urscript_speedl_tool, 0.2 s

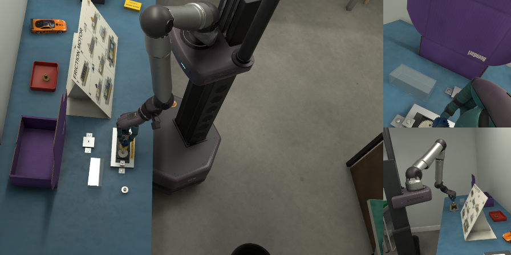R 71 1633 826, -3 95 -32, -100 -4 -4, 1, tips 15 34 124, 16 56 126, 6 45 63, -10 43 56, -22 42 51. Base. Camera 1730, 17 86 48, 98 -20 0

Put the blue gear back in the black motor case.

speedl(in_tool([-0.078, 0.003, 0.035, 0.00, 0.01, 0.07]), a=5)
rq_move(255)
set_thumb([0.000, 0.000, 0.000])
set_index([0.000, 0.000, 0.000])
set_middle([0.000, 0.000, 0.000])
set_ring([0.000, 0.000, 0.000])
set_little([0.000, 0.000, 0.000])
set_base([0.000, 0.000, 0.00])
